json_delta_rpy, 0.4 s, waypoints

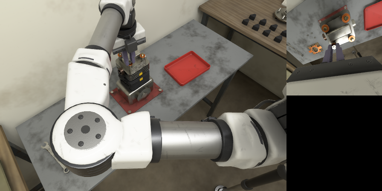R 706 47 977, 1 -1 -100, -20 -98 0, 12. Base. Camera 305 287 1458, 45 -32 -84, -63 -77 -4

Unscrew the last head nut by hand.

{"arm": {"position": {"x": -0.1, "y": -0.1, "z": 0.6}, "rotation": {"roll": -0.1, "pitch": 0.6, "yaw": 52.3}, "grip": 0.00}, "base": {"forward": 0.2, "left": 0.8, "turn_left": 0.0}}
